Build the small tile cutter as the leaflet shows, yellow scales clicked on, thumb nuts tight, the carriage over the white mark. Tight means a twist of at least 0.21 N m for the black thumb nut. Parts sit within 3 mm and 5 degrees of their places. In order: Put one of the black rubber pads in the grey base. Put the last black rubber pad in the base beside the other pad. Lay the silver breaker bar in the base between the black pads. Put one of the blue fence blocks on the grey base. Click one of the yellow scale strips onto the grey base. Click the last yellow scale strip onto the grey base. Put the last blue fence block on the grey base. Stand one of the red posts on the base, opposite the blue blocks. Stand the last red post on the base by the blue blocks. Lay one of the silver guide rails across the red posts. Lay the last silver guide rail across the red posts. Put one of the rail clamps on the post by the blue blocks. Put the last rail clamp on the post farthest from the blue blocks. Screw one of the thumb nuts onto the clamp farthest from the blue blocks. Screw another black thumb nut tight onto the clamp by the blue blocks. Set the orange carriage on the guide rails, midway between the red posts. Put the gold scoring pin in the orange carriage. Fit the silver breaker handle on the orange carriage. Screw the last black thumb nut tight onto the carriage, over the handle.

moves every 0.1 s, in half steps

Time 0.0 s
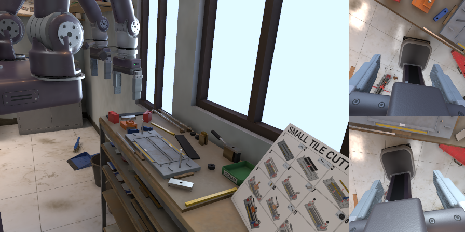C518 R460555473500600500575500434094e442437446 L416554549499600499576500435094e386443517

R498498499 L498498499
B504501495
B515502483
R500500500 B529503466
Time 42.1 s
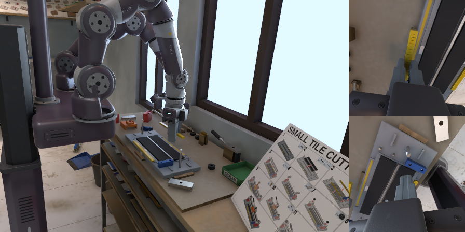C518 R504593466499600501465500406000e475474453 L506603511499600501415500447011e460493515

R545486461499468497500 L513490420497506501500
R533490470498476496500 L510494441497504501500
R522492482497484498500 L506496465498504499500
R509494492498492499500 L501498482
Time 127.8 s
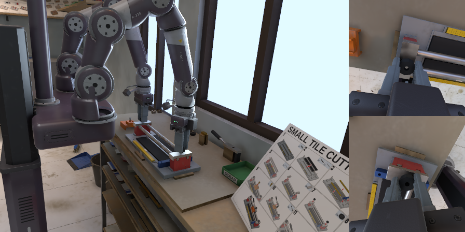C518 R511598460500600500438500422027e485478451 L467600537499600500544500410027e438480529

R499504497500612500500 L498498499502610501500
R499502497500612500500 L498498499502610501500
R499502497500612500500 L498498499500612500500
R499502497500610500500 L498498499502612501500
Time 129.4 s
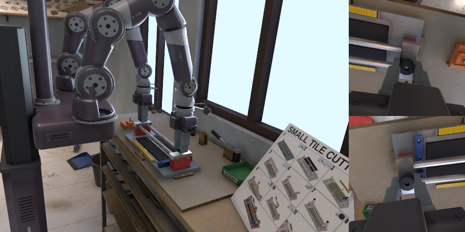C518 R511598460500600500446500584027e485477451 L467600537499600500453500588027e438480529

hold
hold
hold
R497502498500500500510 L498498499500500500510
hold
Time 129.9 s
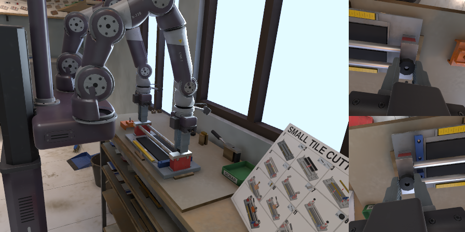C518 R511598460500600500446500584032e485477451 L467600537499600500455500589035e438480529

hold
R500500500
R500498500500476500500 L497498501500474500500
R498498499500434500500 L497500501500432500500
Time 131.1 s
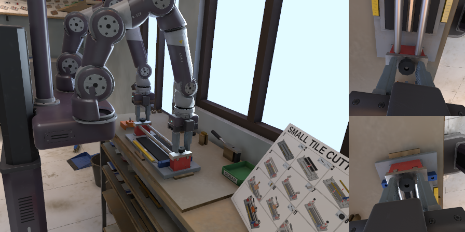C518 R511599460500600500419500442037e485478451 L467600537499600500414499450037e438480529

R498498499500390500500 L498498499500390500500
R498498499500390500500 L498498499500390500500
R498498499500388500500 L497498501500390500500
R497500501500388500500 L497498501500388500500
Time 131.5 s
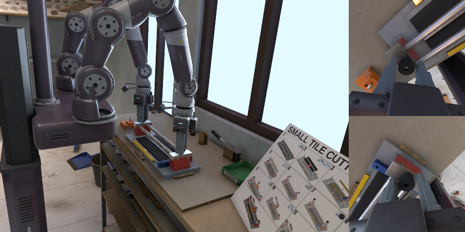C518 R511599460500600500486500401037e485478451 L467600537499600500476500403037e438479529

R497500501500390500500 L498500499500388500500
R498498499500390500500 L498500499500388500500
R498498499500390500500 L498498499498390499500
R498498499500388500500 L499498502499390497500
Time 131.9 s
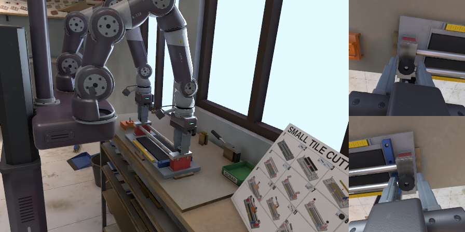C518 R511599460500600500562500421037e485478451 L467600537499600500554500416037e438480529

R497498501500388500500 L497498501501390498500
R498498499501388498500 L498498499500388500500
R498498499501390498500 L498498499500388500500
R498500499498390499500 L498500499500390500500
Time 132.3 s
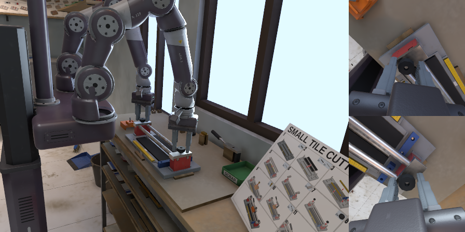C518 R511599460500600501600500490037e485478451 L467600537499600500598501481037e438479529

R497498501498390499500 L498500499500390500500
R497498501500388500500 L498498499500390500500
R498498499500390500500 L497498501501390498500
R498498499501390498500 L497498501501388498500
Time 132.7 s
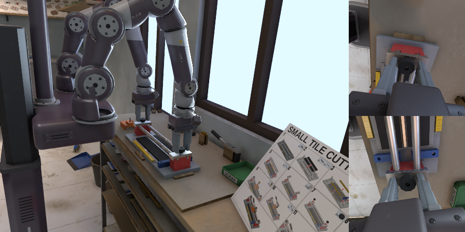C518 R511599460500600500576500565037e485478451 L467600537499600500582501557037e438480529

R498498499501388498500 L498498499500388500500
R498498499500388500500 L498498499500390500500
R500498500498414499500 L498500499500414500500
R499498502500456500500 L498500499501456498500
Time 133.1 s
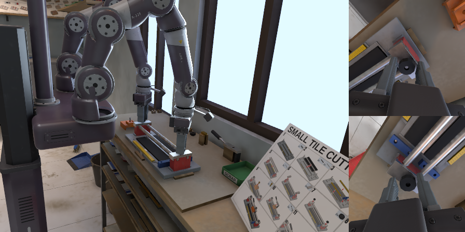C518 R511599460500600500511500599037e485478451 L467600537499600500521501598037e438480529

hold
L497498501
hold
R498500499501500498463 L499498502500500500463
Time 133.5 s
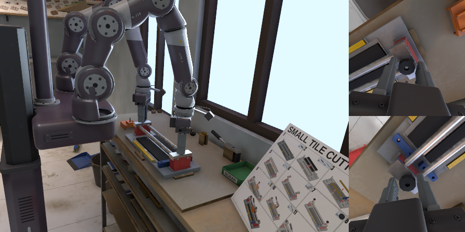C518 R511599460500600500506500600037e485478451 L467600537499600500516500599037e438480529

hold
hold
hold
R498498499500526500500 L498498499500524500500
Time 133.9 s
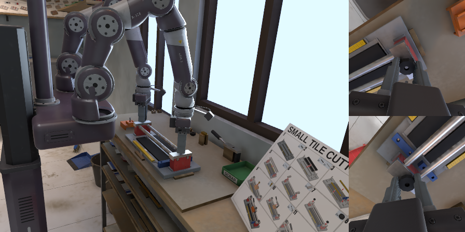C518 R511599460500600501507499600028e485478451 L467600537499600500517500599028e438480529

R498498499500568500500 L498498499500568500500
R498500499500600500500 L498498499500600500500
R498500499500610500500 L498498499500610500500
R498500499500612500500 L498498499500610500500
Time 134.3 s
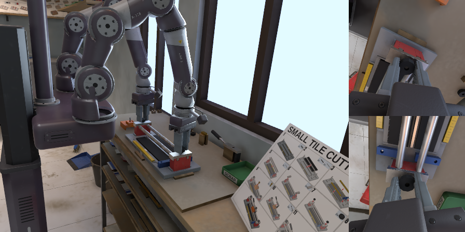C518 R511599460500600500570499571028e485478451 L467600537499600500576500564028e438479529

R498498499500612500500 L498498499500612500500
R498498499500612500500 L500498500500612500500
R498498499502610501500 L500498500500610500500
R498500499502610501500 L500498500500610500500
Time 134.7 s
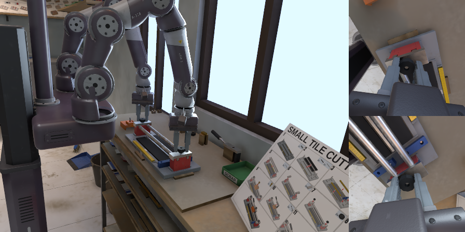C518 R511599460500600501600500499028e485478451 L467600537499600500599501489028e438479529

R498500499500612500500 L500498500500612500500
R498500499500612500500 L500498500500612500500
R498500499500612500500 L500498500502612501500
R498500499500612500500 L500498500502610501500
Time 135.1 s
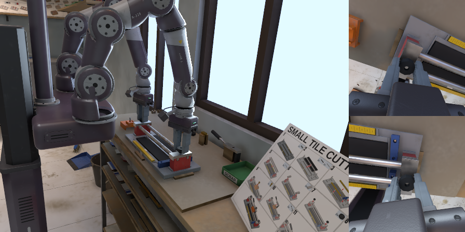C518 R511599460500600500568500426028e485478451 L467600537499600500561500420028e438480529

R498500499502612501500 L500500500500610500500
R498500499502612501500 L498500499500612500500
R498498499500612500500 L498498499500612500500
R498498499500612500500 L498498499500610500500
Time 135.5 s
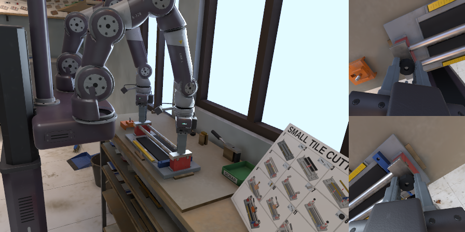C518 R511599460500600500493500400027e485478451 L467600537499600499484499401027e438480529

R498498499500612500500 L497498501500610500500
R498498499500610500500 L497498501501612498500
R498498499500610500500 L497498501501612498500
R498498499501612498500 L497498501500610500500
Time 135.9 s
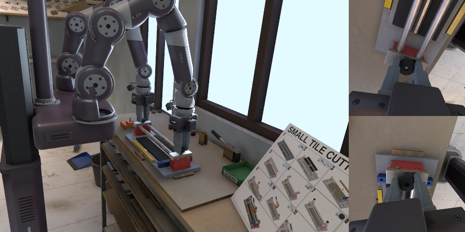C518 R511599461500600500423500436027e485478451 L467600537499600499418499443027e438480529

R498498499501612498500 L497498501502610501500
R498500499500612500500 L499498502503612499500
R498500499500612500500 L499498502501612498500
R498500499500612500500 L499498502500612500500
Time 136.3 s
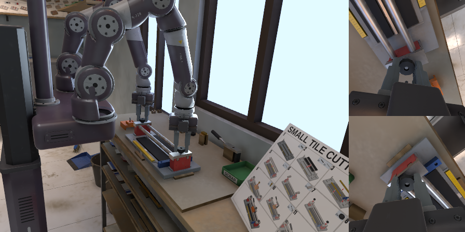C518 R511599460500600500401500512027e485478451 L467600537499600499402499520027e438480529

R498500499500610500500 L499498502501610498500
R498500499500610500500 L499498502501610498500
R498500499500612500500 L500498500500612500500
R498498499500588500500 L500498500501588498500
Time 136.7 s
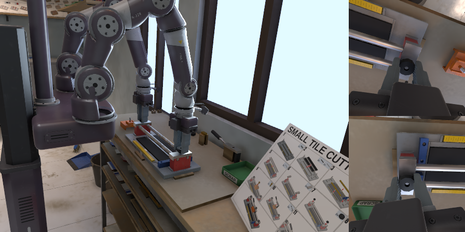C518 R511599460500600500439500579027e485478451 L467600537499600500446500584027e438480529

R498498499500544500500 L500498500501544498500
hold
hold
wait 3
R499498497
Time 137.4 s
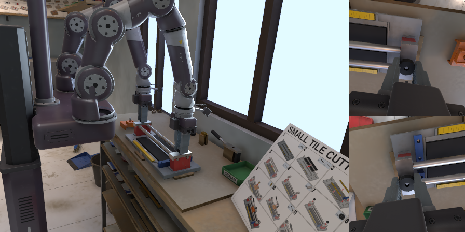C518 R511599460500600500448500585027e485478451 L467600537499600500455499589027e438480529

hold
hold
R499498497500500500510 L500498500500500500510
hold
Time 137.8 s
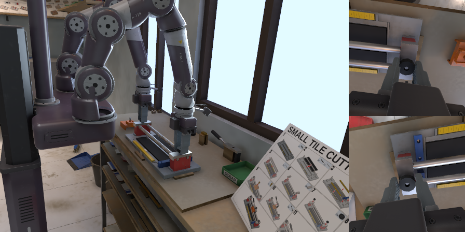C518 R511599460500600500448500585037e485478451 L467600537499600500456499590037e438480529

hold
hold
R496498500500476500500 L496500500501474498500
R497498501500434500500 L497500501501432498500
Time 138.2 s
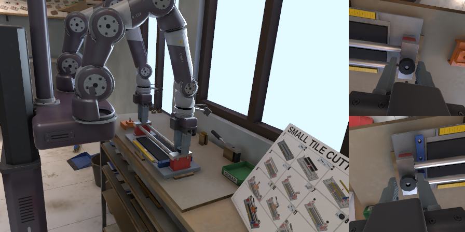C518 R511599460500600500443500582037e485478451 L467600537499600500450499586037e438480529

R498498499500402500500 L498498499498400499500
R498500499500390500500 L498498499498390499500
R498500499500388500500 L498498499500390500500
R497498501500388500500 L497498501500390500500
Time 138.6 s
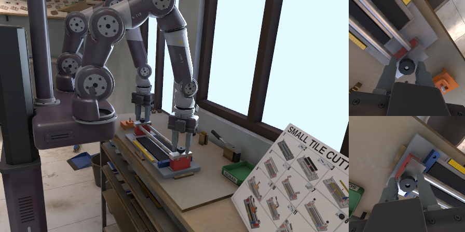C518 R511599460500600500402500521037e485478451 L467600537499600500404500529037e438480529

R497498501500390500500 L497498501500390500500
R498498499500390500500 L498500499500388500500
R498498499500388500500 L498500499500388500500
R498498499500390500500 L498498499500390500500
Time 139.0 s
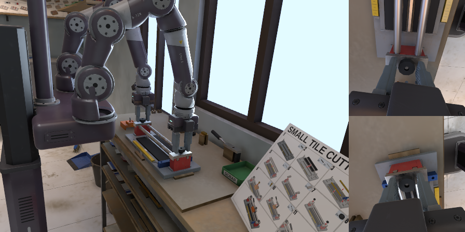C518 R511599460500600500417500444037e485478451 L467600537499600500413500450037e438480529

R497498501500390500500 L497498501500390500500
R497498501500390500500 L498498499500390500500
R498498499500388500500 L498500499498388499500
R498498499500388500500 L498498499498388499500
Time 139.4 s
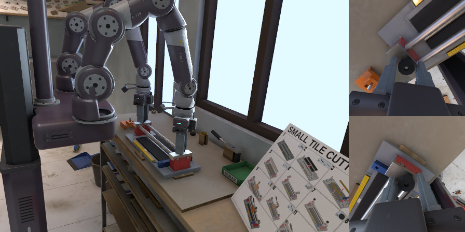C518 R511599460500600500484500401037e485478451 L467600537499600500476500403037e438480529

R498498499500390500500 L497498501500390500500
R497498501500390500500 L497498501500390500500
R498498499500390500500 L498500499500390500500
R498500499498388499500 L498500499500388500500
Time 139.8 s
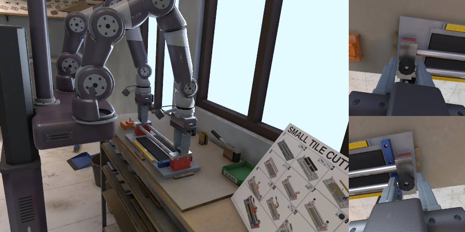C518 R511599460500600500560500420037e485478451 L467600537499600500553501415037e438480529

R498500499498388499500 L498498499498388499500
R497498501500390500500 L497498501498390499500
R497498501500390500500 L497498501500390500500
R498498499500388500500 L498498499500390500500
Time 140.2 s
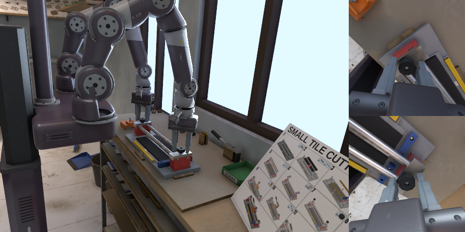C518 R511599460500600500599500488037e485478451 L467600537499600500598501480037e438480529

R498498499500388500500 L498498499500388500500
R498498499500390500500 L498500499500388500500
R498498499501390498500 L500500500500390500500
R497498501501390498500 L498498499501390498500
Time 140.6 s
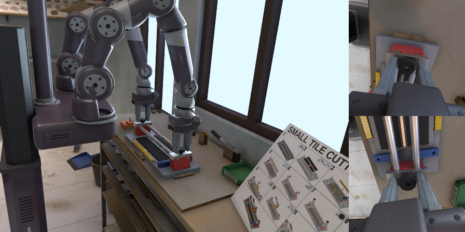C518 R511599460500600500577500563037e485478451 L467600537499600500582501557037e439480529

R497498501498390499500 L497498501501390498500
R498498499498388499500 L497498501500390500500
R500498500500412500500 L497498501500412500500
R500498500500456500500 L498498499500456500500
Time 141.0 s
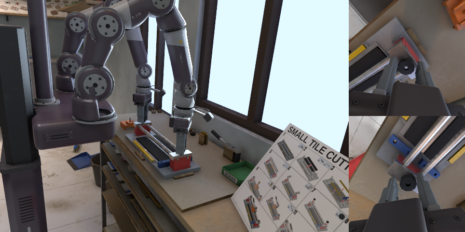C518 R511599460500600500513500599037e485478451 L467600537499600500521500598037e438479529

L498500499500488500500
hold
hold
R497500501501500498463 L498498499500502500463
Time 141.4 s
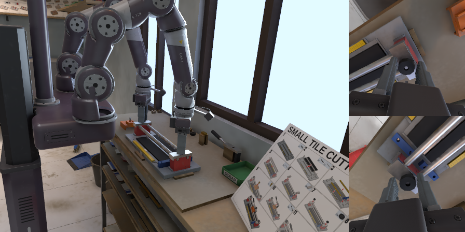C518 R511599460500600500508500600037e485478451 L467600537499600500516500599037e439480529

hold
R497498498
hold
R497498498500524500500 L499498502501524498500
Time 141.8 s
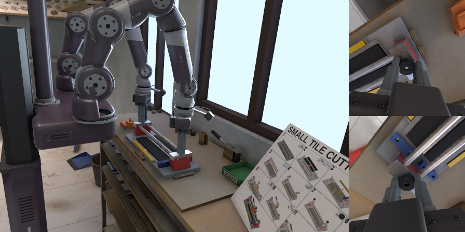C518 R512599460501600500508500600028e485478451 L467600537499600500516501599028e439480529

R497498498502568501500 L499498502501566498500
R497500498502600501500 L499498502500598500500
R497498498500610500500 L499498502500608500500
R497498498500612500500 L497498501500610500500
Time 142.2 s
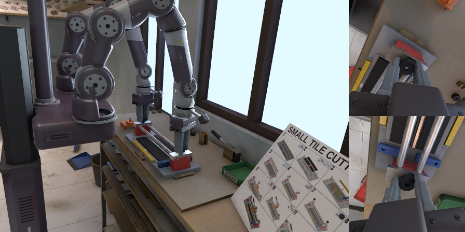C518 R511599460501600500564500577028e485478451 L467600537499600500569501572028e439480529

R497498498502612501500 L498498499500612500500
R497498498502612501500 L498498499500612500500
R498498499500612500500 L498498499500610500500
R498498499500610500500 L498498499500610500500
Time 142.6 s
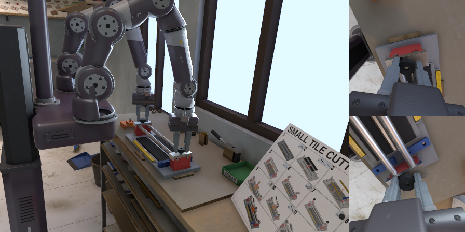C518 R511599460500600500600500507028e485478451 L467600537499600500600501501028e439480529

R498498499500610500500 L497498501500610500500
R498498499500610500500 L497498501500610500500
R498498499501610498500 L497498501500610500500
R498498499501610498500 L497498501500610500500
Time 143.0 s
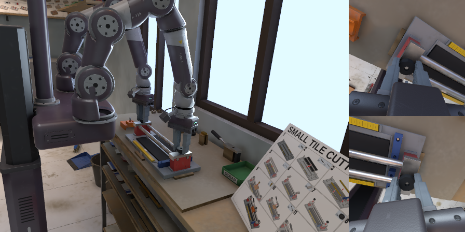C518 R511599460500600500575500433028e485478451 L467600537499600500570500429028e439480529

R499498497500612500500 L497498501500610500500
R499498497500612500500 L497498501500608500500
R499498497500610500500e506500501 L497498501500610500500
R499498497501610498500e508498502 L497498501500610500500e494504499
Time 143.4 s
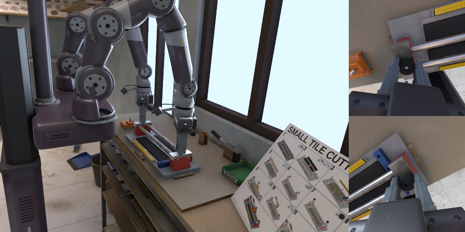C518 R511599460500600500504500400028e485478451 L467600537499600500498500400028e439480529

R499498497501612498500 L497498501500610500500
R499498497500612500500 L497498501500610500500
R499498497500610500500 L497498501501610498500
R499498497501610498500 L497498501501610498500
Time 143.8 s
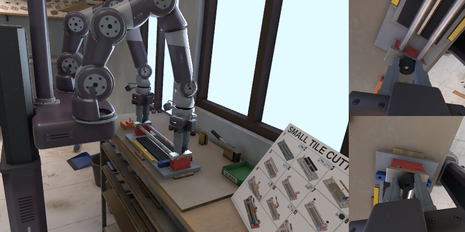C518 R511599461500600500430500428028e486478452 L467600537499600499427499432027e438480529

R500498496501610498500 L500498500500610500500
R500498496501610498500 L498498499500610500500
R498500496500610500500 L498498499501610498500
R498500496500612500500 L498498499501612498500
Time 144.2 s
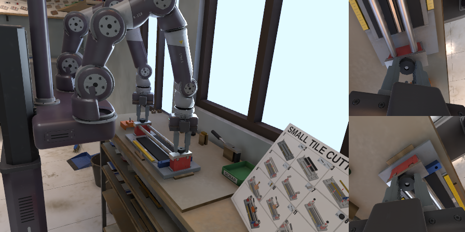C518 R511599460500600500400500500028e486478452 L467600537499600499400499504027e438480529

R499500497500612500500 L498498499501612498500
R498498499500610500500 L498498499500612500500
R498498499500610500500 L498498499500612500500
R499498497500586500500 L498498499500588500500
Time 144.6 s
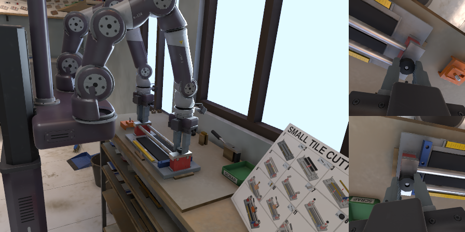C518 R511599460500600500431500572027e486478451 L467600537499600499432500574027e438480529

R499498497500544500500 L498498499501548498500
hold
hold
R499498497500500500510 L496498500500504500517
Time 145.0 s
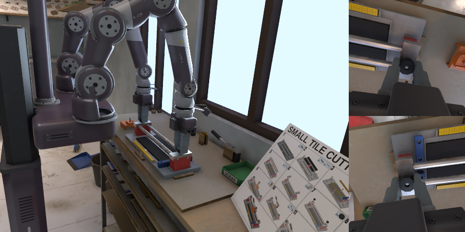C518 R511599460500600500446500584027e486478451 L467600537500600500447500585027e438480529

hold
L498498499
hold
R499500502500492500500 L500496500
